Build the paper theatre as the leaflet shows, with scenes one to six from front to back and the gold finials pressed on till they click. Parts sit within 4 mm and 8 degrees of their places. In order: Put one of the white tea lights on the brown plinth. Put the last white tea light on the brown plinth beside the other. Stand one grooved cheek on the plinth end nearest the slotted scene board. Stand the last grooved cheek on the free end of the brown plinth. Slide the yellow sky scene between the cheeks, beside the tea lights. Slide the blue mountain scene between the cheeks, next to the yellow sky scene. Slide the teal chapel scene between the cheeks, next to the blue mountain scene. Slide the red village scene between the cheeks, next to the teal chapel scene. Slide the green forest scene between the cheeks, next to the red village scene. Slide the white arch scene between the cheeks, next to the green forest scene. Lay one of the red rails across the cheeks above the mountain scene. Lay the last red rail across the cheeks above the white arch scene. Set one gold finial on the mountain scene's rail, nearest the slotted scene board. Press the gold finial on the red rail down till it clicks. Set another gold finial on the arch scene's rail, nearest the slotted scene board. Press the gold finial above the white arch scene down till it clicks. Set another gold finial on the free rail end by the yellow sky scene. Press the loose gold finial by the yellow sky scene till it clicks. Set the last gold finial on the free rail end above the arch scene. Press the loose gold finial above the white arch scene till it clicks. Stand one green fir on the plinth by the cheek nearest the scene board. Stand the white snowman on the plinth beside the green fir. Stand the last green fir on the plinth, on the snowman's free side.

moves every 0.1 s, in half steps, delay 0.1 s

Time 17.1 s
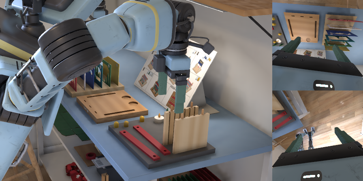C521 R524610508501600501528501404110e471562452 L462625701499600500472500596110e386579701

hold
B500501500
B500504501
B499508502
B499512502
B498516503
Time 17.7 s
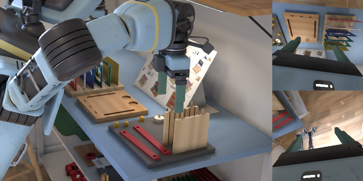C521 R524610509501600501528501404110e471562454 L462625702499600500472500596110e385579703

B498520504
B498523504
B498526505
B497529506
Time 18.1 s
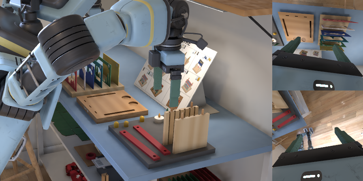C521 R521610518501600501529501404110e469562462 L457625711499600500471500596110e381579710

B497532506
B497534506
B497535507
B496536507
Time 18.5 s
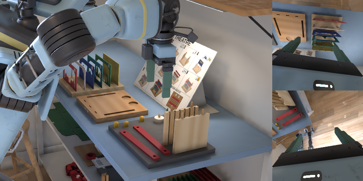C521 R517610534501600501531501405110e465562476 L449625725499600500469500595110e373579723

B496538507
B496538507
B497538508
B497538508
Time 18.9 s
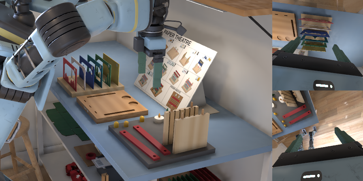C521 R511610552501600501533501406110e461562493 L439625741499600500467500594110e363579737

B497537507
B496535506
B496534506
B497532506
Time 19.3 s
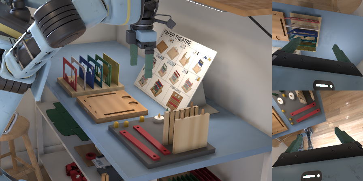C521 R505610569501600501535501406110e457562510 L429625757499600500465500594110e353579752

B498530506
B498527506
B498524505
B498520504
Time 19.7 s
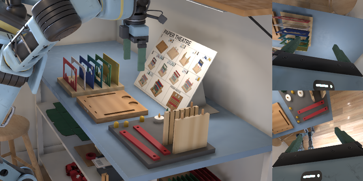C521 R500610584501600501537500407110e453562523 L421625771499600500463500593110e345579763

B498517503
B498513502
B499509502
B500505501
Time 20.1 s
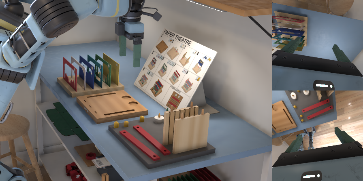C521 R497610592501600501537500407110e450562531 L416625778500600500462500593110e340579770

hold
hold
hold
hold
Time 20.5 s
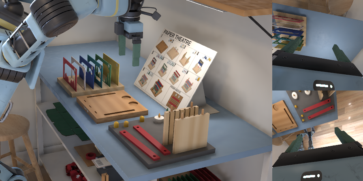C521 R497610593500600501538501407110e450562532 L415625779499600500462500592110e339579771

hold
hold
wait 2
L498500502
L497500504500500498500
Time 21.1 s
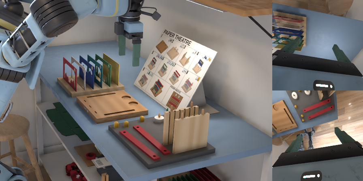C521 R497610593501600501538501407110e450562532 L415625779499600500462500592110e339579771

L495502509498502496500
L493504513498504496500e488510501
L492504517497504494500e484514502
L490504519497504492500e480522504
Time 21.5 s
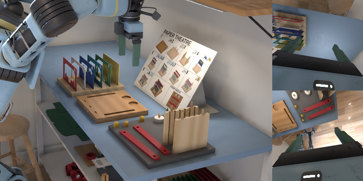C521 R497610593501600501538501407110e450562532 L414625781501600498463502593110e338581772

L488508522497506490500e478528505
L489510524497508490500e478532505
L489512525497508490500e481538506
L493516523495510489500e483544508
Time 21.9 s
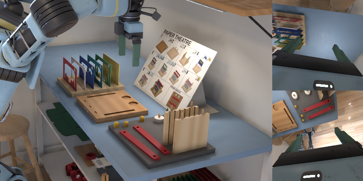C521 R497610593500600501538501407110e450562532 L412627785508600495468507594110e333587773

L497522523494514487500e485548508
L500524520494516487500e487552508
L506526517496518486500e493556509
L512528515496520484500e501558510
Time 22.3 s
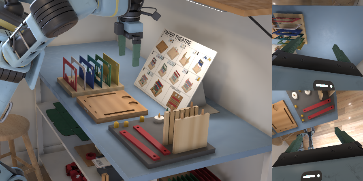C521 R497610593500600501538501407110e450562532 L411631790517598490478514597110e330597774

L522532512496522484500e507556509
L531532504498526484500e517556510
Re500500500 L538530499498530484500e527558511
L547526492500532482500e535558510
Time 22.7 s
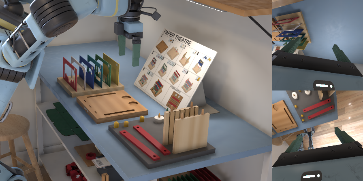C521 R497610593500600501538501407110e450562532 L415638792527595483497518598110e332610777

L561520487502534482500e548552510
L568520480504536483500e556544510
L574510475508538483500e557534507
L577504471510540483500e565526506
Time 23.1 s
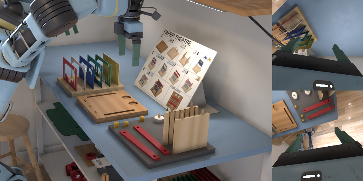C521 R497610593501600501538501407110e450562532 L428643789533591476525516595110e342621779

L580496464510542485500e571518504
L580492458512540486500e573512501
L577492453513538490500e576504499
L571494449512536497500e578494497
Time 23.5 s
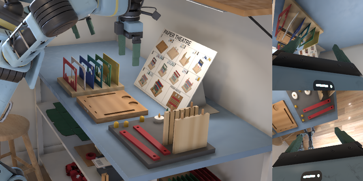C521 R497610593501600501538501407110e450562532 L445642782536589472555504584110e357626780

L562496448511532505500e576486493
L554498447511526511500e575476491
L548496450512524513500e573474487
L541492455514522512500e569468486
